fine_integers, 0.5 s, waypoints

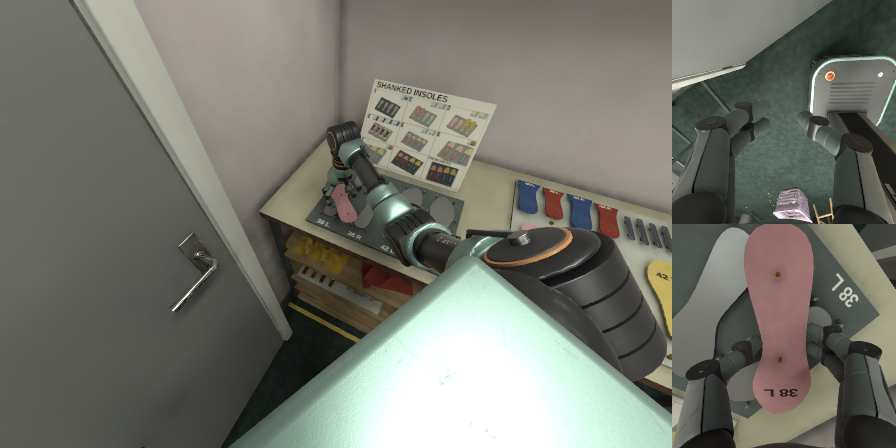R 573 -403 897, 0 0 -100, 34 94 0, 47, tips 0 -32 145, 12 31 146, -12 32 147. L 207 290 774, -3 12 -99, -11 -99 -12, 30, tips 0 24 145, 12 -23 147, -12 -23 147. Base. Head -36 52. Camera 114 -44 1512, 50 -36 -79, -59 -81 0
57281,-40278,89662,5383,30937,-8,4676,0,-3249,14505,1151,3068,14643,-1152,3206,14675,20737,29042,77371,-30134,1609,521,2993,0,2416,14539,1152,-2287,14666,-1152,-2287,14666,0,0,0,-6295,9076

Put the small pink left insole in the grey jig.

57562,-40574,89614,6198,30796,4,3201,0,-2176,14252,1151,2279,14517,-1151,2342,14489,20705,29007,77399,-30117,1609,501,2997,0,2368,14490,1152,-2331,14620,-1152,-2331,14620,-7,-8,0,-6288,9077
